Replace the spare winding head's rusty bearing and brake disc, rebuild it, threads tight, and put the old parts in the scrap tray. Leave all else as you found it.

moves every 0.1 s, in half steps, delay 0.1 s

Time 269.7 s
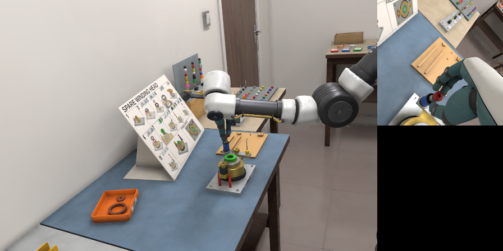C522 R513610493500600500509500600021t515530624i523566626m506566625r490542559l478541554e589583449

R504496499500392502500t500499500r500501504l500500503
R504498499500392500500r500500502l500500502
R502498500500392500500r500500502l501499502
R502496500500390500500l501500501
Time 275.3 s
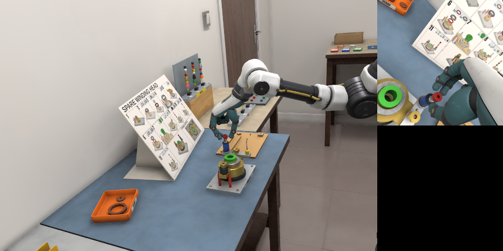C522 R513610494500600501400500510021t515530624i524565625m506564625r490541564l479539559e614582482

R500498500498398498500
R498496500498400498500t500501500i500498500m500499500r500500501
R500496500498398498500t500506500i500495500m500496501
R500494500498398500500i500495500
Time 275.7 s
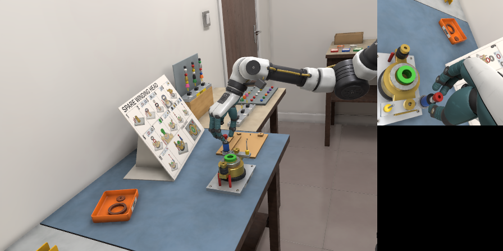C522 R513611494501600501420501441020t515529624i524564625m506564625r490541566l479539560e605573489

R500494500498400500500i500495500m500495500
R500496498500402500500t500502499i500498499m500498499
R501496496500418500500t500507498i499496499m500496498r500500498l500500499
R501494496500454500500t501512496i499494498m500494497r500500497l501500497
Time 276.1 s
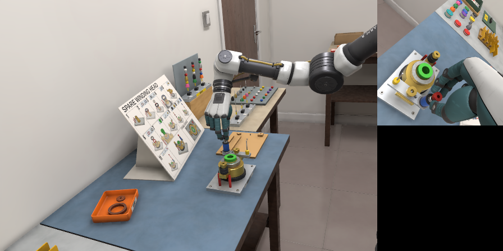C522 R513611494500600500477500403011t515534624i524559625m506560625r490541566l479539560e584563482

R503494497500500500500t501514495i499494498
R504496499502548500500r500500497l501501497
R506496499502582500500t500509497i499497499m500497499r500500497l501500497
R505494497500598502500t501510497i499496499m500496499l500500498
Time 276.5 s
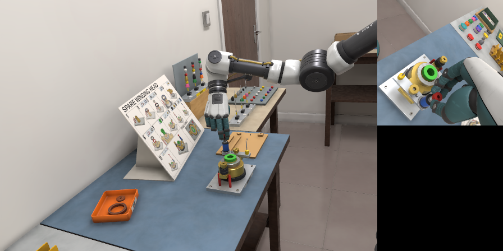C522 R513611494501600501468501405007t515537623i524558625m506559625r491541562l479540556e592568485

R505494497500604502500t502512496i499494498m499494497r499500497l500500498
R503496495500604502500t503512496m499493497l500500498
R501496496498602502500t503513496i499493498m499492497r500501497l500501498
R501494496500602502500l500501498
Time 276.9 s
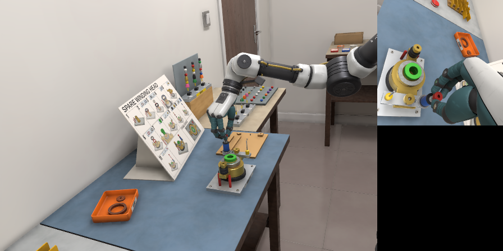C522 R514611494501600501414501450007t514537623i524558625m506558625r490540559l479539553e611575489

R501494494500604502500m500494498r500501498
R499496494500606502500
R499496496500610502500r499501499l500501499
R499494496502610500500
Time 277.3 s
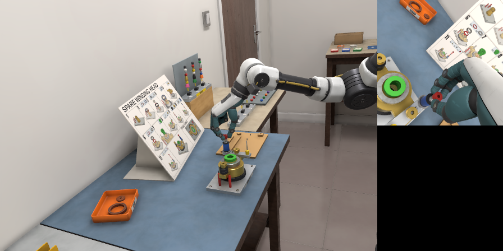C522 R514611494500600499402500521006t514537624i524558625m506558625r490541557l479541552e612586474

R499496496502610500500
R499496496502610500500
R499496496502610500500
R499496496502610500500t503511496r500501499
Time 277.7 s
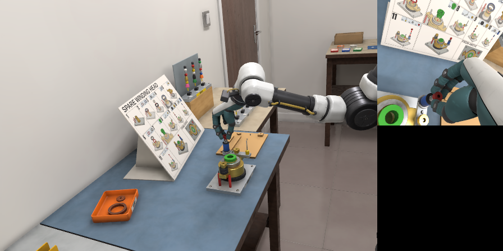C522 R513611493500600499445501583006t514537624i524558625m506558625r490542556l478541551e600588455

R499496496502610500500
R500494498502610500500
R500494498502612498500
R500494498502584498500t503513495i498493497
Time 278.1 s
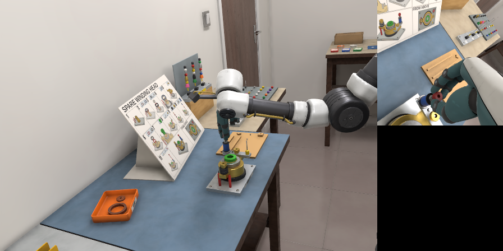C522 R513611493499600499520501598006t515537624i524558625m506558625r490543556l478541551e582579449

R502494498502540500500
R503494497502510500500
Rt503508497i498495498m500496498
Rt502508498
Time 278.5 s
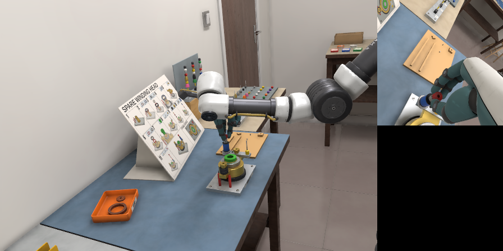C522 R513611493500600500546500589006t515537623i524558625m506558625r490543556l478541551e578575448

Rt501506499i499496499m500498499
R502494498500502500500t500502500i500498500m500499500
Rt500499499i501501500m500501500
R502496498t500497500i500503500m500503500
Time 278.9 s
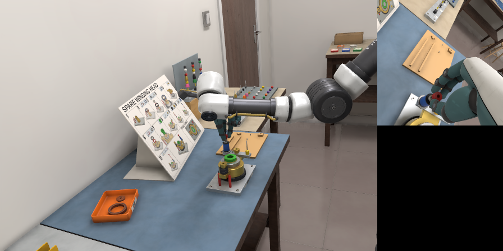C522 R513610493500600500547500589008t516536624i524559626m506559625r490543556l478541551e578575448

R502496498500488500500t500496499i500504499m500505499
R502496498500450500500m500504500
R504498499500412500500t500498500i500502500
R506498499500392502500
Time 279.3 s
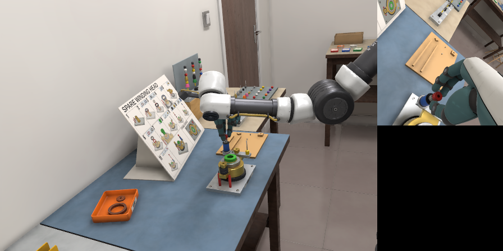C522 R512611493500600500525500597016t516532623i524563625m506563625r490543556l478541551e585581448

R506496499500388502500t500499500m500501500r500499502l500499502
R504496499500386500500t500498500i500501500r500498506l501498505
R502496500500388500500t500498501r500499505l500499504
R502496500500390500500m501501500r500499503
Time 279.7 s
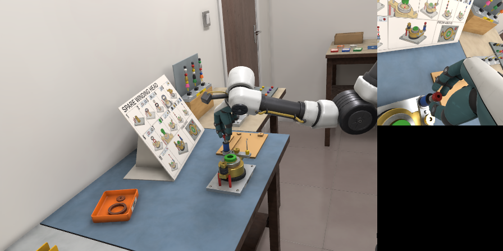C522 R513610493500600500448500586019t515531623i524564625m506564625r490541560l478540554e602589458

R502496500500388500500r500500502l500500502
R502496500498390500500t500499500r500500502
R502498500498392500500r500500502
R502498500498396500500r500500502l501500502
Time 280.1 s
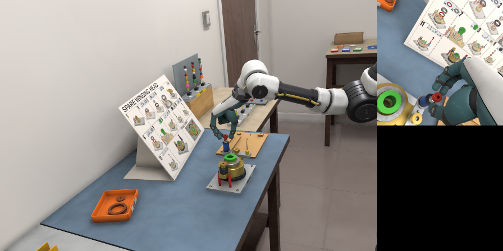C522 R513610494500600501403500523021t515529624i524565625m507565625r490541563l478540557e613584478

R500496500498398500500r500500502
R500496500498400500500r500500502
R500496500498398500500t500501500m500499500r500499502l500499502
R500496500498398498500t500505500i499496500m500495500
